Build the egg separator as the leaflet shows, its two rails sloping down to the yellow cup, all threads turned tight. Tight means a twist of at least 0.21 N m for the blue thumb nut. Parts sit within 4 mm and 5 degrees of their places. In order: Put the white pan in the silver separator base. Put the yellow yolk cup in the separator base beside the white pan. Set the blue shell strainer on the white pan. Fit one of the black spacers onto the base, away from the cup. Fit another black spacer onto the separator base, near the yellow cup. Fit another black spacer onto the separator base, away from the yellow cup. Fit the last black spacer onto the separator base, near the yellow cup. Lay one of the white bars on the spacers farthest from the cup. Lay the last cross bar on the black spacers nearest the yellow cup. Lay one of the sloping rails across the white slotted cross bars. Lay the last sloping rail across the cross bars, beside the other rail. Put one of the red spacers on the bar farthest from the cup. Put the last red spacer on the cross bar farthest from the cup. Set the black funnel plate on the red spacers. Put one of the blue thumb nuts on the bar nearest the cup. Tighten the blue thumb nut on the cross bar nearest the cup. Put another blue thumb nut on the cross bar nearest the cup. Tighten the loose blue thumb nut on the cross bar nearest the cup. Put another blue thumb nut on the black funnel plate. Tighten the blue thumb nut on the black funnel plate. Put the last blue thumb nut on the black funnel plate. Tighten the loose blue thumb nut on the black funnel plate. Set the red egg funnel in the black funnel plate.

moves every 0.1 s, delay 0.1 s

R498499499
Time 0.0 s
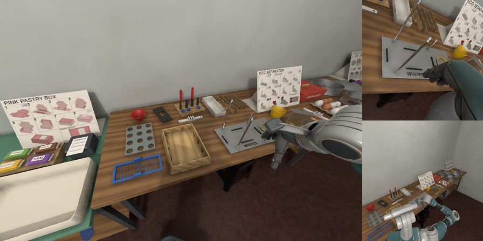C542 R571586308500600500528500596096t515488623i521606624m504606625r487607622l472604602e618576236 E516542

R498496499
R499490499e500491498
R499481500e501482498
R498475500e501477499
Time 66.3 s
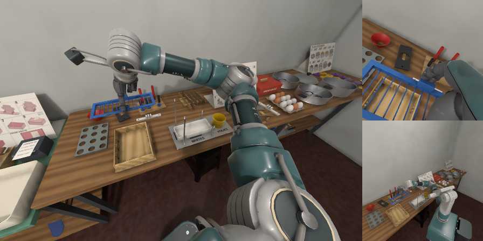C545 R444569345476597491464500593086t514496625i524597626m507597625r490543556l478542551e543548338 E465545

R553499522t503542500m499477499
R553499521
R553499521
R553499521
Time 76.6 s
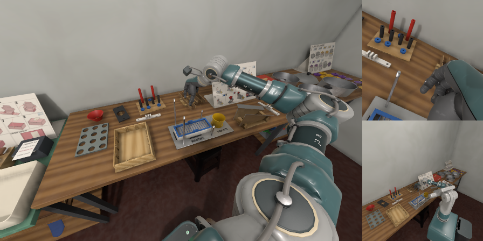C545 R503589380476597492466499594037t515507624i515574625m507544574r490540566l478539559e590557314 E465545

R456476513500501502500t500502500i500497500
R451487514500501502500t501513498i502484497m500500498r500500499l501500499
R450495514500501502500t500503500i499500500m499500500r500500501l501500500
R449499515500501502500t499504500i499504500
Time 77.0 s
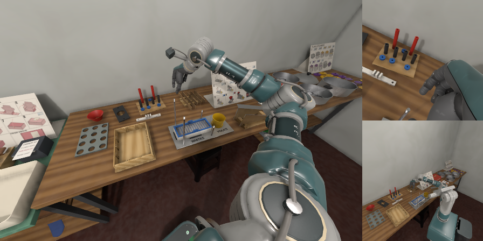C545 R487579386474596492467499594023t515517624i516568625m507544574r490540566l479539559e576558326 E465545

R449499515t499499501i499508501m500500501r500500501
R449499515501501502500
R449500514501502502500
R449500514500502502500
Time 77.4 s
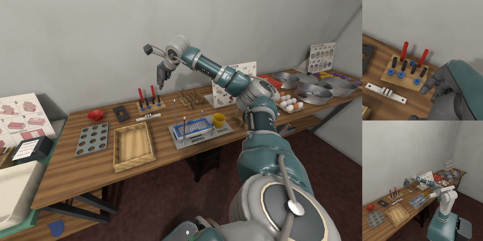C546 R466578392472596492468499595022t515521625i515572625m506544574r490540566l479539559e558558335 E465545

R449499515500501502500
R449499515501501502500
R449500515501502502500
R450499515501502502500
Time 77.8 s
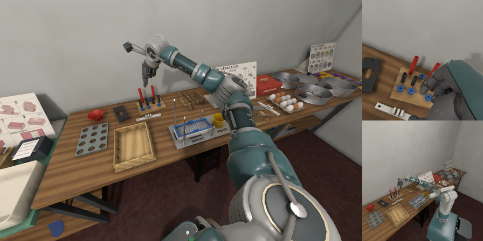C546 R446578399469595491469499595022t515521625i515572625m506544574r490540566l479539559e537557339 E465545

R452499514501501502500
R468499508501501502500
R486499502
hold
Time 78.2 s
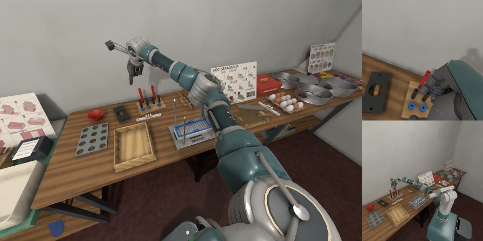C546 R428579404467594492471498596022t515521625i515572625m506544574r490540566l479539559e518555338 E465545

R503499499
hold
hold
hold
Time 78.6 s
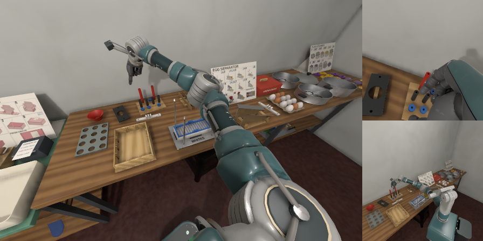C546 R428578405466594492472497596022t515521625i515572625m506544574r490540566l479539559e517555338 E465545

R498499498
hold
hold
hold
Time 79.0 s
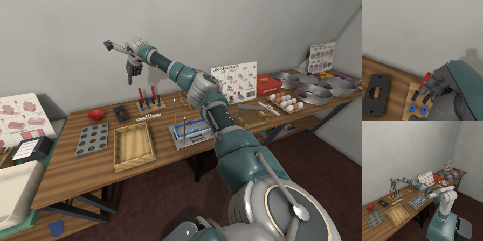C546 R427579405467594493471497596022t515521625i515572625m506544574r490540566l479539559e517555338 E465545

hold
B502496500
B507488500
B513477500
B519467500
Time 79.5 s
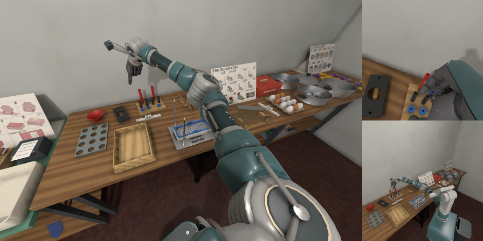C545 R427578406467594493471497596022t515521625i515572625m506544574r490540566l479539559e517555339 E465545

R501502501 B524459500
R501500499 B527454500
B529450500
B529449500
